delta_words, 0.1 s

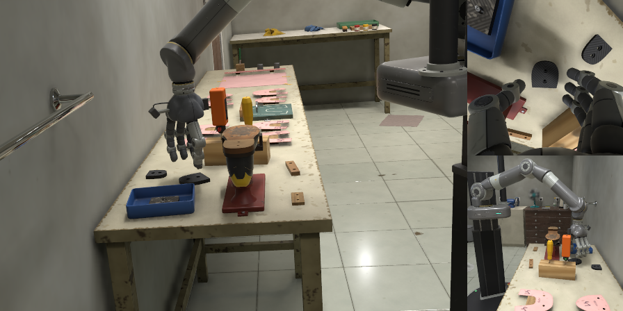R -153 443 1562, 0 100 1, -44 -1 90, 78, tips 0 -51 176, 30 49 178, 0 50 178, -30 49 178. Base. Camera 518, -2 28 96, 100 8 0

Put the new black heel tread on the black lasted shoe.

R down 8 away 1 tipaway 0 open 1t500500500i500500500r500500500 B500500500
